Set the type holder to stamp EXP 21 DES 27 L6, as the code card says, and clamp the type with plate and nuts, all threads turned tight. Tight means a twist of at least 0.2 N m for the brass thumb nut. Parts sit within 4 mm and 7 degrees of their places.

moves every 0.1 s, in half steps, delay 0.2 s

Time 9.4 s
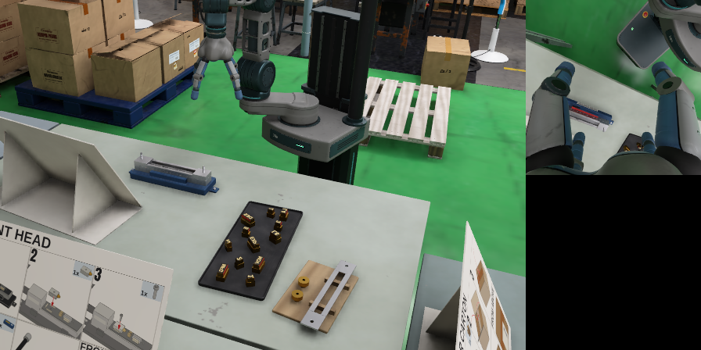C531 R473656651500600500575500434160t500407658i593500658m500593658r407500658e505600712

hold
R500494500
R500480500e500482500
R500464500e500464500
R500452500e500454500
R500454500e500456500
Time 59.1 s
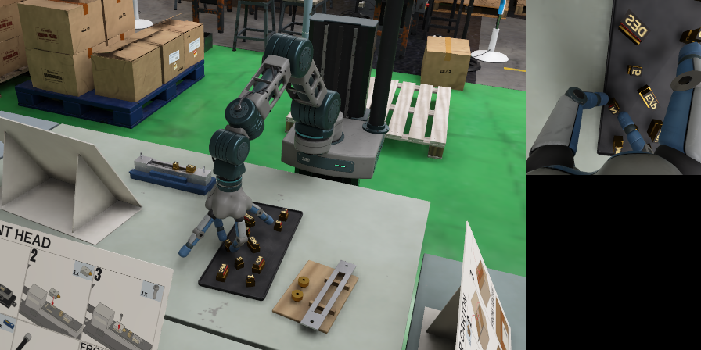C531 R487708522500600500556500417030t500475657i624500638m500524657r376500638e522605574

Rt500505500m500496500
Rt500505500m500496500
Rt500505500m500496500
Rt500505500m500496500
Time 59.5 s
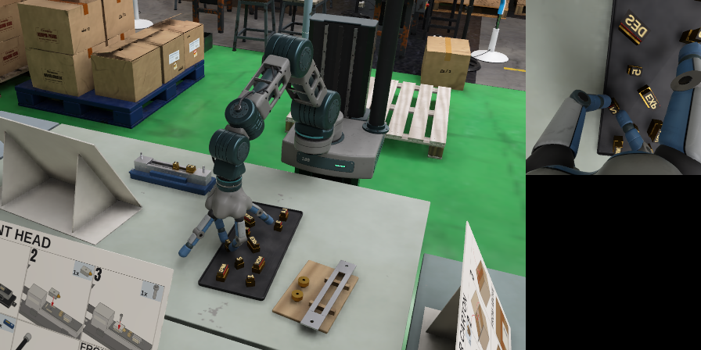C531 R487708522499600500556500417018t500482657i624500638m500519657r376500638e522605574

Rt500501500m500499500
Rt500505497i498500502m500492496r501500501
Rt500509494i496500504m500485491r505500504
Rt500512493i493500506m500480489r507500506
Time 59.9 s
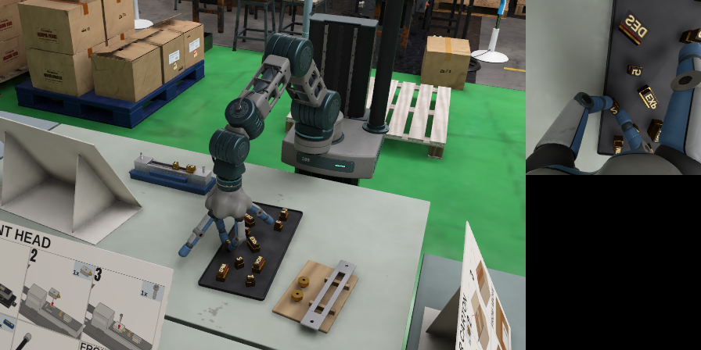C531 R487707522499600500556500417013t500485658i624500638m500518658r376500638e522605574

Ri493500505m500482490r507500506
R500480500i493500505m500482490r507500505
R498446501i493500505r507500505
R491418515500506500500i493500505r507500505
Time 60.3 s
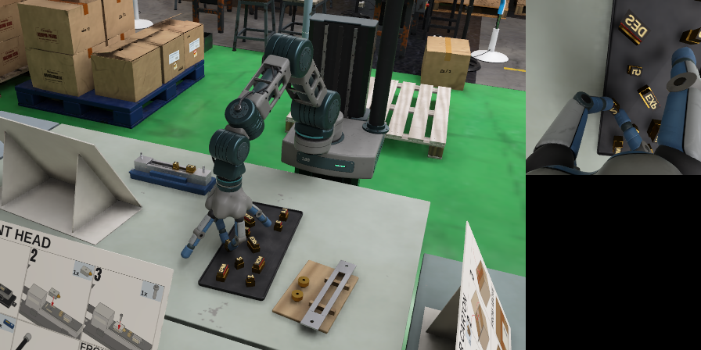C531 R487707522500600500556501417010t500487656i617500644m500516657r383500644e522605574

R480408539500512500500i493500505r507500505
R464424566502518499500i493500505r507500505
R450458592501524497500i493500504r507500504
R441486607501530497500i492500504r504500502
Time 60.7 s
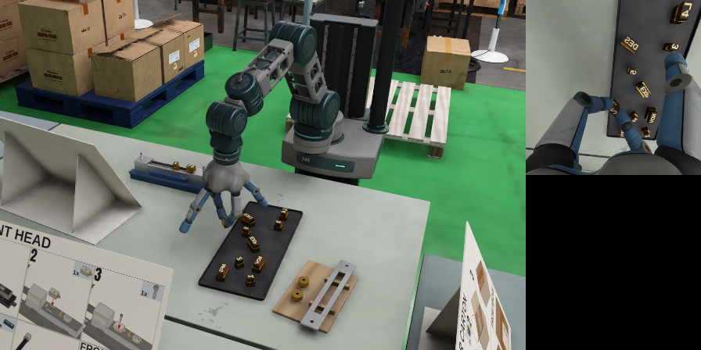C531 R484690528499600500551500414010t500487656i609500650m500516656r391500650e524600581

R440496610502532499500
R442498609500534500500i494500503r503500502e491488544
R440500610500536500500r504500502
R440500610503536501500
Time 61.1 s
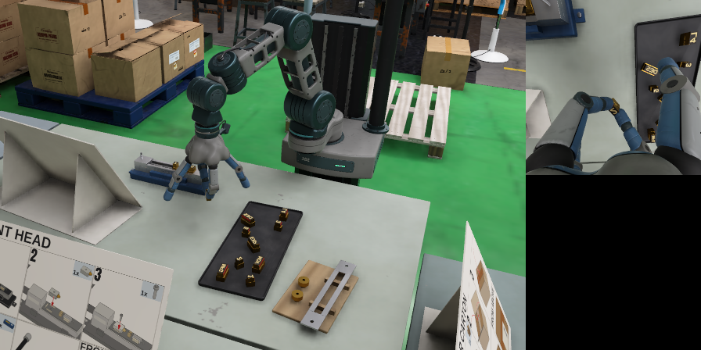C531 R472687551500600500531500405010t500487656i601500654m500516656r396500653e522594594

R439500609503536501500
R441500607502534499500
R443500606502532499500r502500501
R447500601500528500500
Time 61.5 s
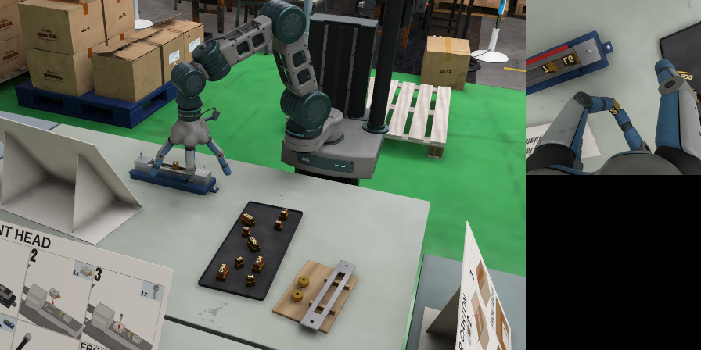C531 R459687575500600500504500400010t500487656i597500656m500516656r400500655e519592603

R452500591501524502500
R457500578501520502500
R464504566500516500500
R472510552500510500500
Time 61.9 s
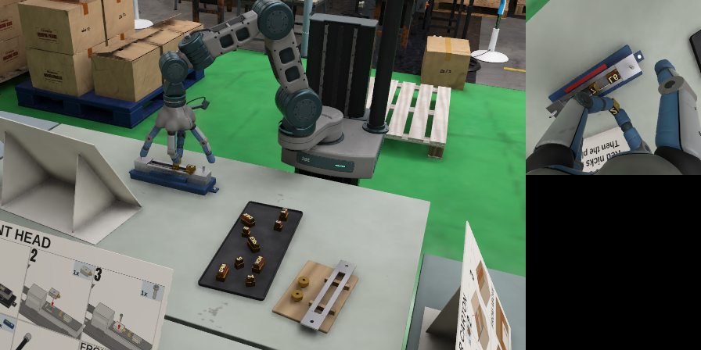C531 R448687596500600500484500401010t500487656i597500656m500516656r402500656e512592611

R481516536
R490516521503502501500
hold
hold
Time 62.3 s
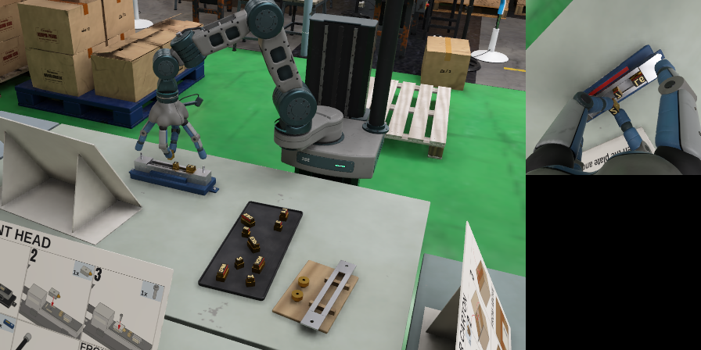C531 R442689606500600500478500403010t500487656i597500656m500516656r402500656e507593615

hold
hold
hold
hold
hold
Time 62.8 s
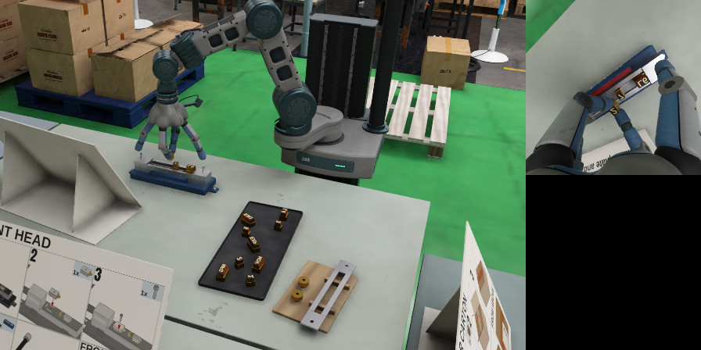C531 R442690606500600501477501403010t500487656i597500656m500516656r402500656e506593615

R500502500498504501500
R501508502497508499500
R501514502
R500518500
R500524500
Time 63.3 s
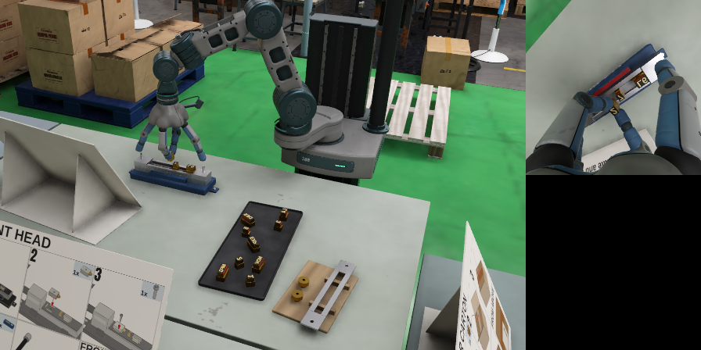C531 R442691606500600500474500404010t500487656i597500656m500516656r402500656e506593615

R500528500
R500526500
R503520501
R512508497
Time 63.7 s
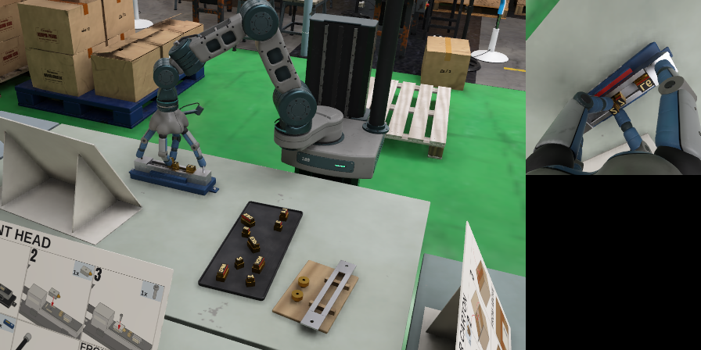C531 R442697606500600500474500403010t500487656i597500656m500516656r402500656e504594615

R520502494
R525500491
R527500490
R527500490
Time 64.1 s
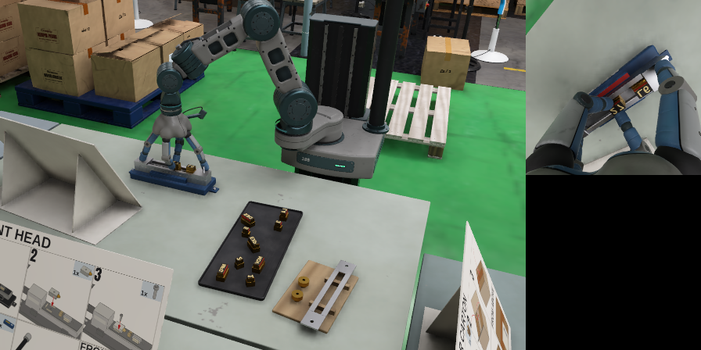C531 R445698605500600500474500403010t500487656i597500656m500516656r402500656e504594614

R523500492
R514500496
hold
R502500499
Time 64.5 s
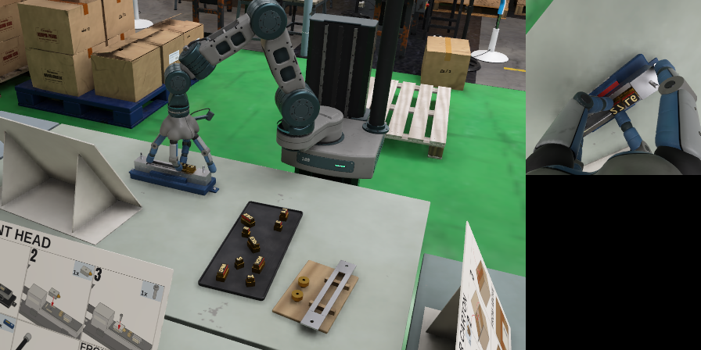C531 R450699603500600500474500404010t500487656i597500656m500516656r402500656e509593613

hold
hold
hold
Rt500505497m500490495
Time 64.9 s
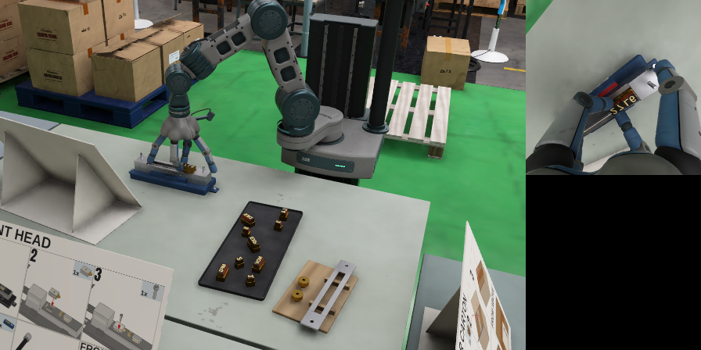C531 R450699603500600500474500404010t500487656i597500656m500516656r402500656e509593613

Rt500499500m500499500
Rt500498500m500502500
Rt500496500m500504500
Rt500492500i508500496m500508500r493500496
Rt500492500i515500492m500508500r485500491
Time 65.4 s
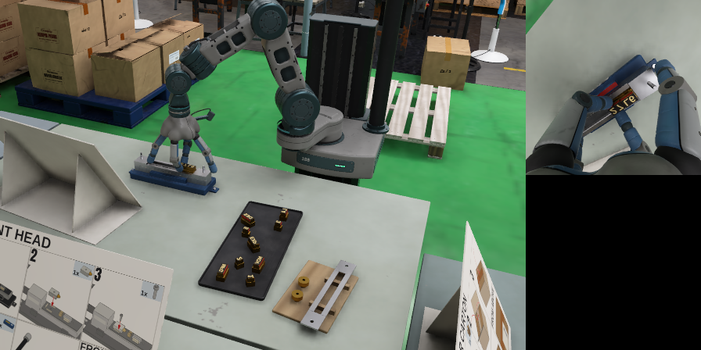C531 R450699603500600500474500404014t500485657i597500656m500517657r402500656e509593613

Rt500494501i515500491m500505501r485500491
Ri514500490r486500490
R502486499i513500490r487500490
R504460495500502500500r490500492
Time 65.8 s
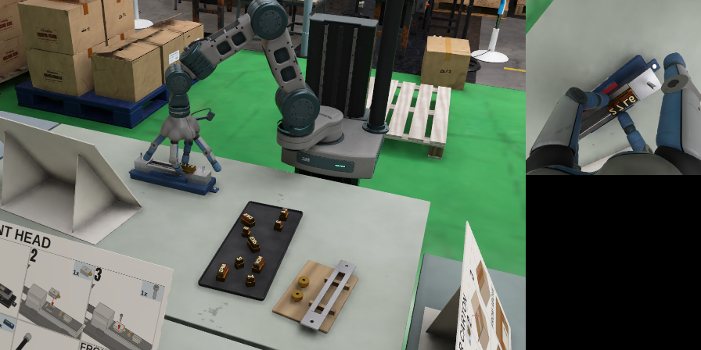C531 R450699603500600500474500404029t500476657i611500648m500525657r388500648e509593613

R519446478500508500500i506500495
R545452452500516500500i504500497r497500497
R564468430500524500500
R574486419500528500500r499500499
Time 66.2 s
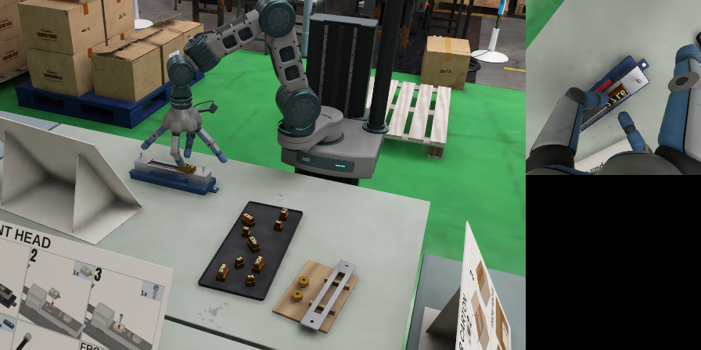C531 R453690600500600499469500405030t500476657i622500640m500525658r378500639e514591613

R577498417500532500500
R577500417500536500500
R577500417499538498500
R577500417499538498500
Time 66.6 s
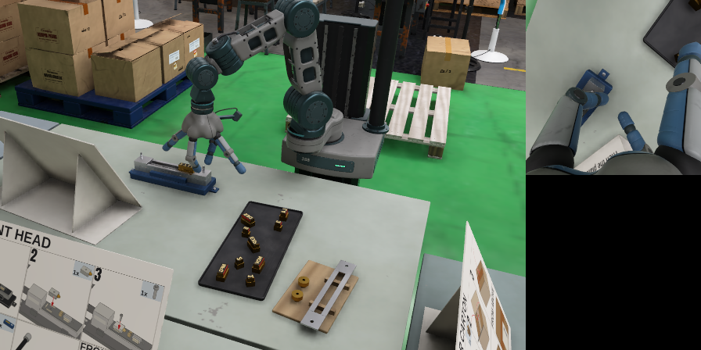C531 R469687582499600500449500414030t500476657i624500638m500525658r376500638e528590608

R575500418499536498500
R575500420497534499500
R567508428498530501500
R558520439500524500500
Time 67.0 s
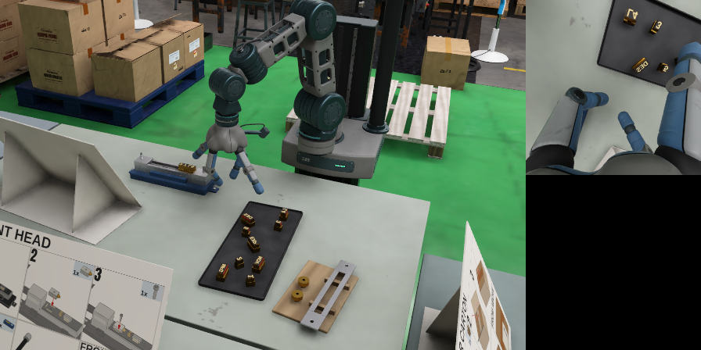C531 R486687564500600500427500432030t500476657i624500638m500525658r376500638e538590603

R543534453499518498500
R525546469499514498500
R514548484497510499500
R506542494498506501500
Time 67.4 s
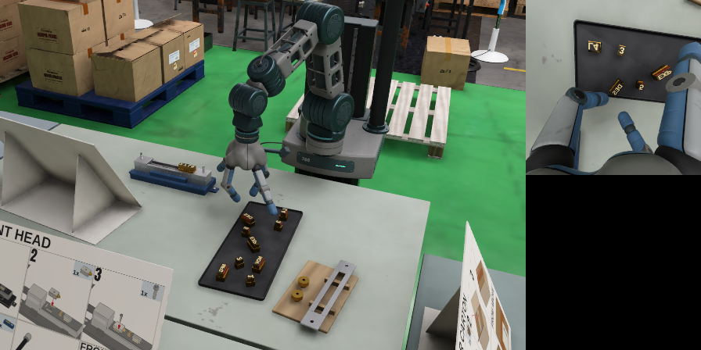C531 R498693552500600500416500446030t500476657i624500638m500525658r376500638e542591597

R501528502
hold
hold
hold
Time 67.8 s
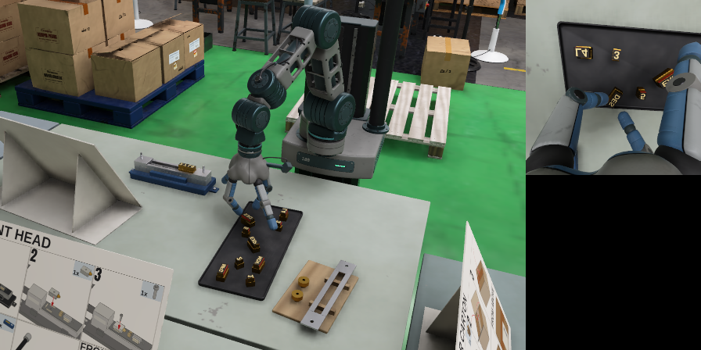C531 R499701551499600500414499449030t500476657i624500638m500525658r376500638e540592592

hold
hold
R500500500
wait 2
R502510496501502497500
R504520495501504497500
R502526496
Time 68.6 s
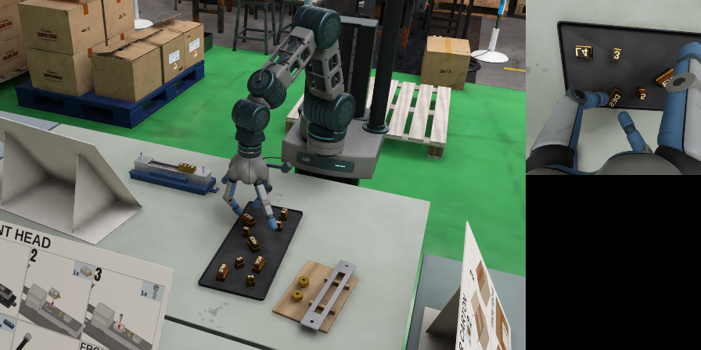C531 R499701551499600500414499449030t500476657i624500638m500525658r376500638e540592593

R502524499
R500520500
R498514501
hold
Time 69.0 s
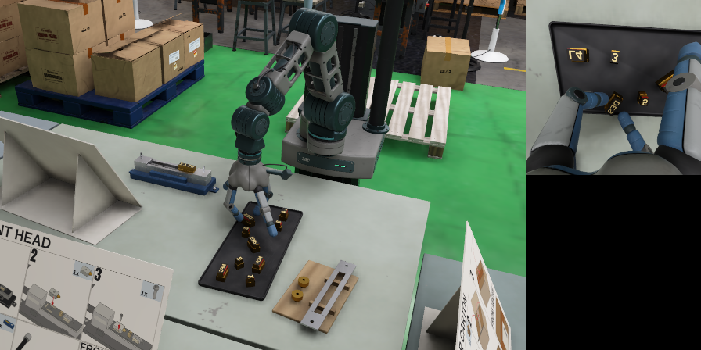C531 R499706550500600500413500451030t500476657i624500638m500525658r376500638e537594590

hold
R500500500
hold
Rt500505500m500494500
hold
Rt500505500m500494500
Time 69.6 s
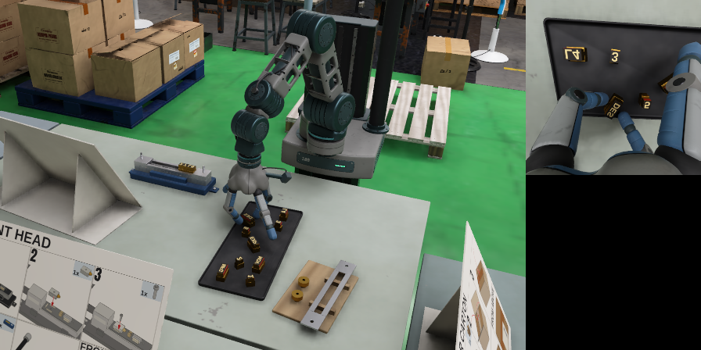C531 R499708550500600500413500451030t500476657i624500638m500525658r376500638e536594589

Rt500505500m500494500
Rt500505500m500494500
Rt500505500m500494500
Rt500501499m500497498
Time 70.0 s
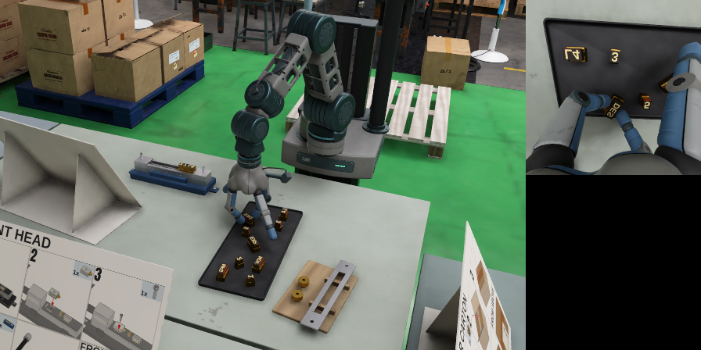C531 R499708550500600500413500451017t500482658i624500638m500518658r376500638e536594589

Rt500506497i499500501m500490495r502500502
Rt500510494i495500504m500483490r505500505
Rt500513493i493500506m500480489r507500506
R500494500i493500506m500481489r507500505
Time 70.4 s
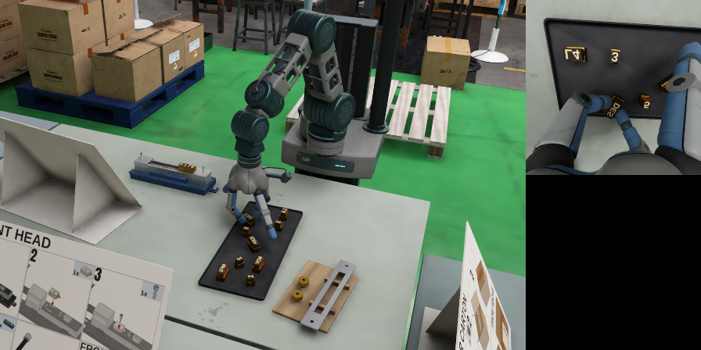C531 R499708550500600500413500451012t500484658i624500638m500515658r376500638e536594589

R500466500i493500505m500481489r507500505
R498436501500502500500i493500505r507500505
R494426509500510500500i493500505r507500505
R485434514500522500500i493500505r507500505
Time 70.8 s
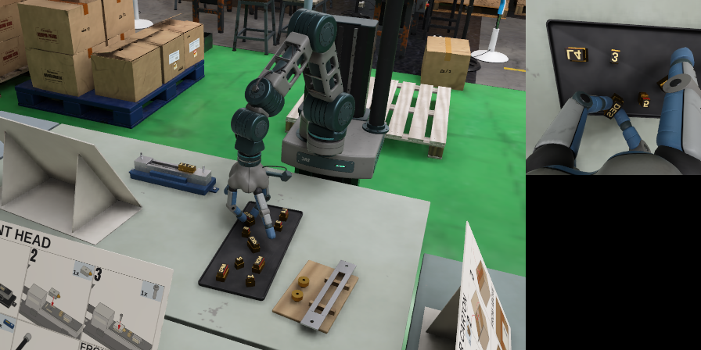C531 R499705550500600500413500451010t500485657i616500645m500514657r385500645e537594590

R470446527502540499500i493500505r507500504
R457456540502556499500i493500504r507500504
R445472555500572500500i496500502r508500504
R437486565500584500500r508500504
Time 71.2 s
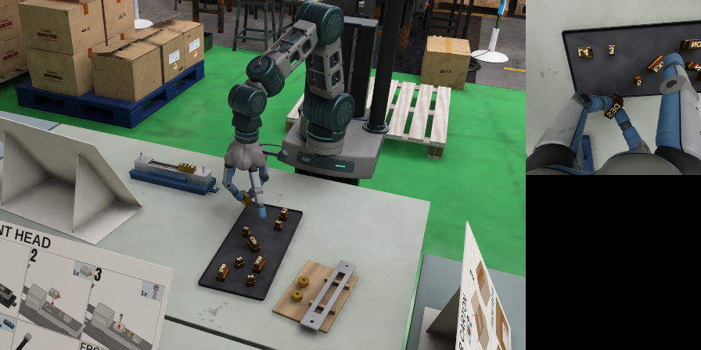C531 R496690553500600500406500467010t500485657i608500651m500514657r393500651e542591597

R433496565500592500500i497500501
R433500565500596500500i496500502
R434500564500596500500
R437498565500596500500i496500502
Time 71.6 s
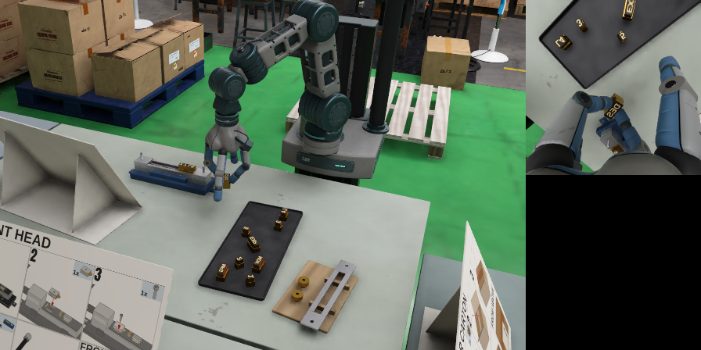C531 R483687566500600500404500527010t500485657i603500653m500514657r401500655e538590601

R438498562500598500500
R436500563500598500500
R434500567501596502500
R434498567501594502500
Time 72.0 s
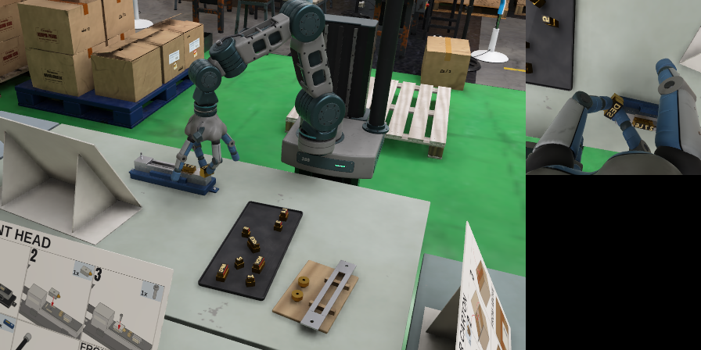C531 R469686580501600499447501585010t500485657i599500655m500514657r402500656e530591603

R436498563500584500500
R439502561500574500500
R446504552501558502500
R456506543501544502500
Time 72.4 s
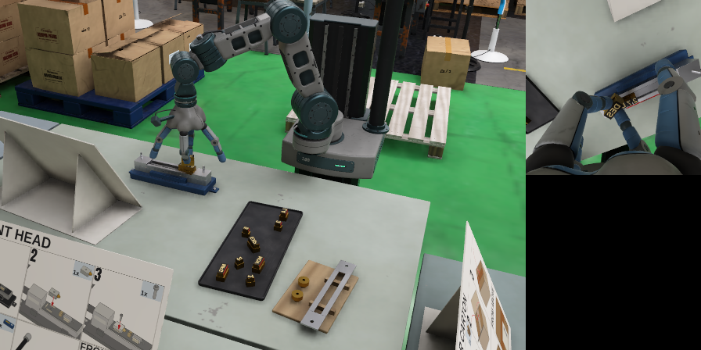C531 R454686594501600500515500599010t500485657i598500656m500514657r402500656e519593607

R470512531499526503500
R481516519499512503500
R491510508
R497504502500500500500
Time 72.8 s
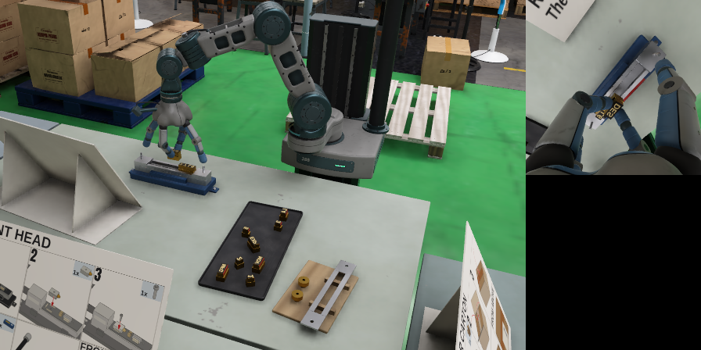C531 R445688604500600500547500588010t500485657i598500656m500514657r402500656e511596610

R500500500
hold
hold
hold
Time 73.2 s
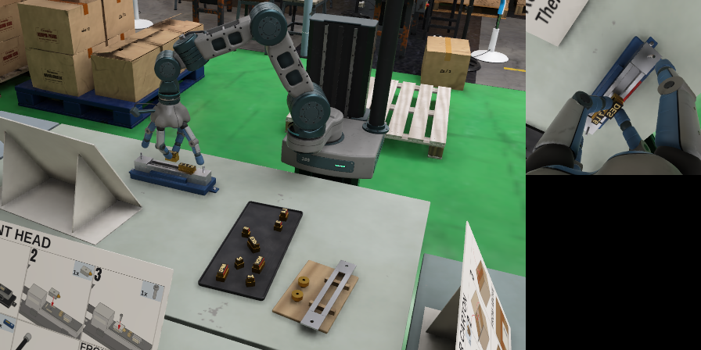C531 R443690605500600500549501587010t500485657i598500656m500514657r402500656e510596611

Rt500511495i508500496r492500496
hold
Ri508500496r492500496
Ri508500495r492500495
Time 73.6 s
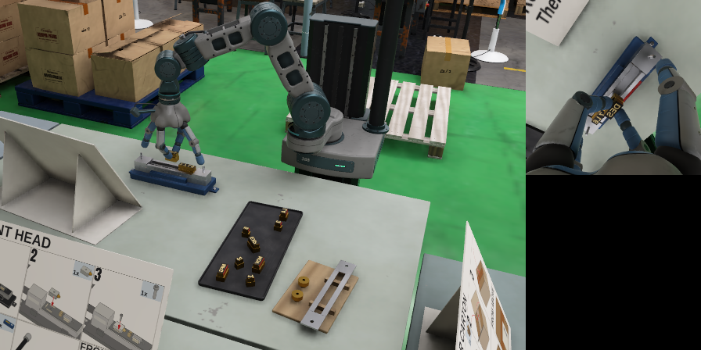C531 R443690605500600500549501587010t500485657i601500654m500514657r399500654e510596611

Ri507500495r492500495
Ri506500496r492500495
Ri507500495r492500495
Ri507500495r493500495
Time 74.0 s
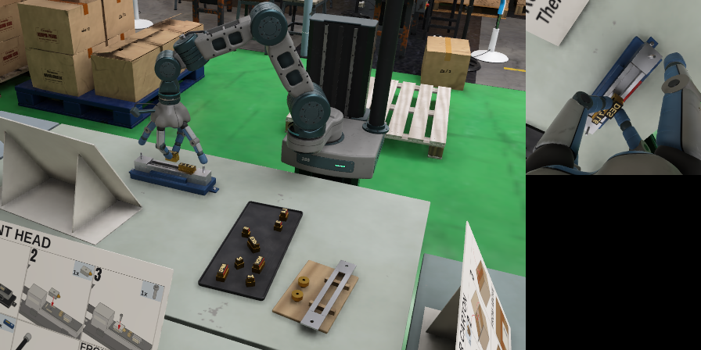C531 R443690605500600500549501587010t500485657i610500649m500514657r390500649e510596611

hold
hold
R501510502500502500500
R502524503502504499500
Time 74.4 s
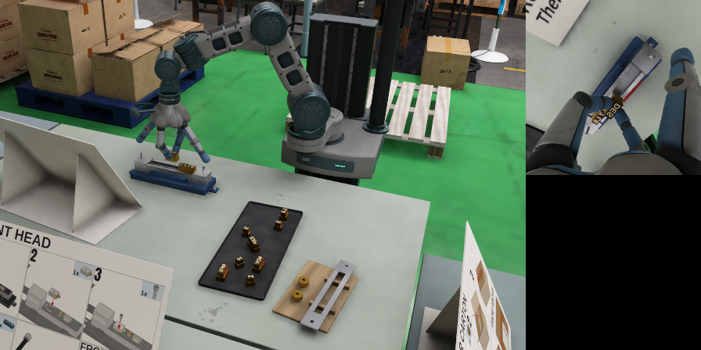C531 R443690605500600500549501587010t500485657i617500644m500514657r382500643e510596611

R502532503e491514494
R500530500
R502524499
R501518502
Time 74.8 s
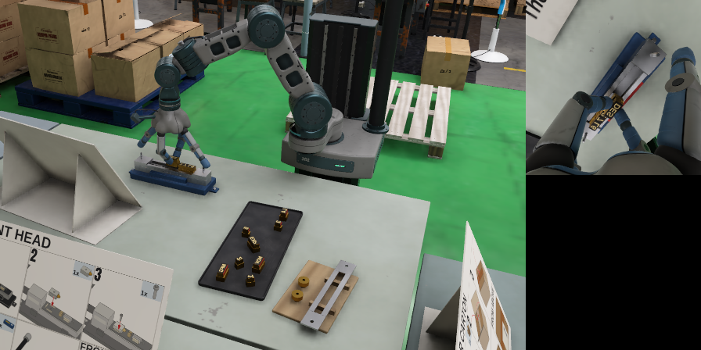C531 R444695606500600500550500586010t500485657i618500643m500514657r381500643e508598610

R504508500
R508502497
hold
hold
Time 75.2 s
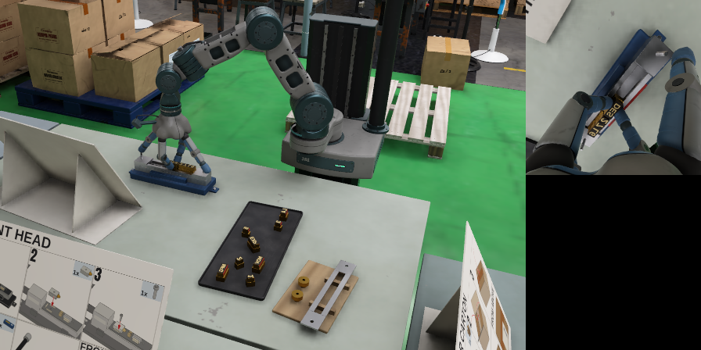C531 R444699605500600500550500586010t500485657i618500643m500514657r381500643e507599610

hold
Rt500506497i502500499m500490495r499500499
Rt500501500i501500500m500501500r499500500
Rt500498500i499500500m500502500
Rt500496500m500504500
Rt500491500i501500499m500509500r499500499
Rt500490500i504500497m500509500r497500497
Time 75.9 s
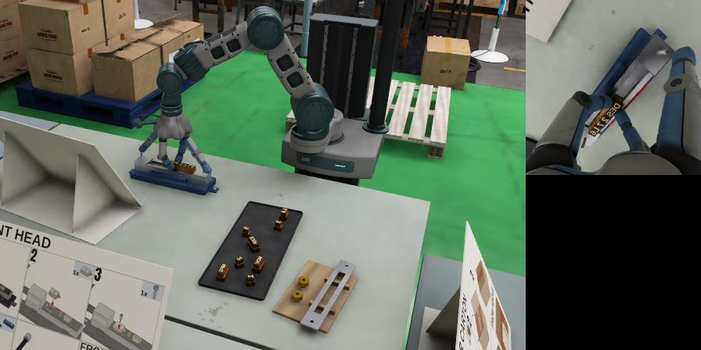C531 R445699605500600500550500586014t500483658i618500643m500516658r381500643e508599609

Rt500493500i505500496r496500496
Rt500498500i504500497m500502500
R501486497t500501500
R505458492500498500500t500502500i502500498r499500499
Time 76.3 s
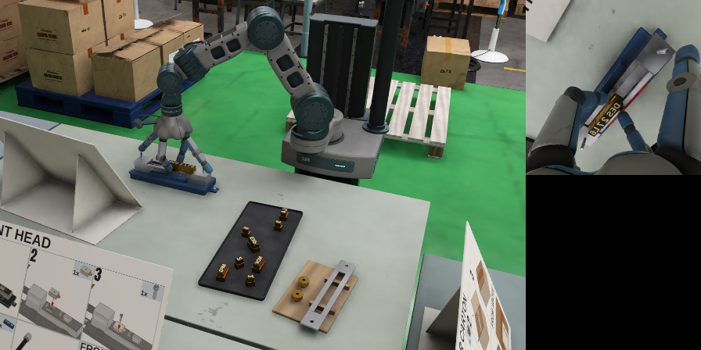C531 R445699605500600500550500586032t500474657i622500640m500525657r378500640e508599609

R513446472500488500500r499500499
R528452441500472500500
R542468413500458500500
R549486399500448500500
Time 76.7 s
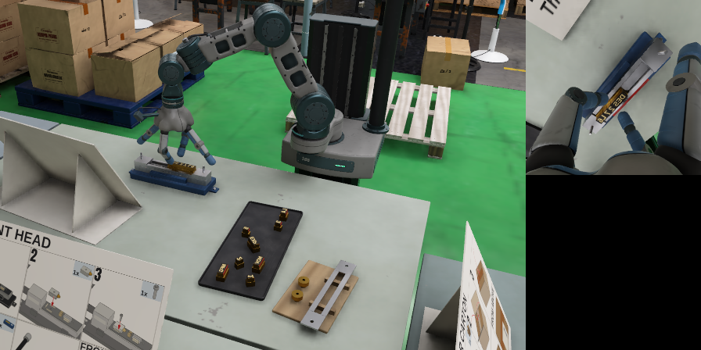C531 R447690601500600500545500589030t500475657i624500638m500524657r377500639e512597609

R550496394500442500500
R552500392499436498500
R552500392499432498500
R552500392500428500500
